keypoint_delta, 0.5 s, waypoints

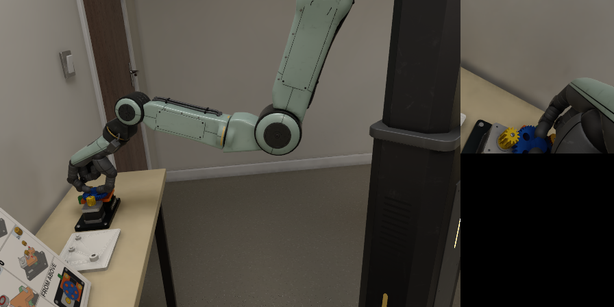R -381 409 819, -8 100 4, -98 -8 15, 6, tips 23 38 128, 25 71 131, 8 54 75, -13 52 67. Base. Camera 1313, -2 36 93, 100 6 0

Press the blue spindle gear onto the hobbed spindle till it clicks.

R500514500496499500507500498t501507497i501491495m500500501r500500500 B500500500
